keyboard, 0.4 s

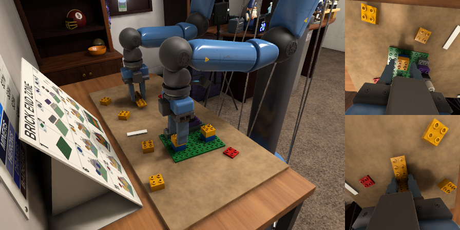R -153 410 788, 0 100 0, -92 0 -39, 31. L 0 377 494, 0 100 0, -39 0 92, 43. Base. Camera 446, -2 54 84, 100 4 0

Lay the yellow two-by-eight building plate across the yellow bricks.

R> d23 r39 s33 e13 x31 L> d15 r31 s58 e1
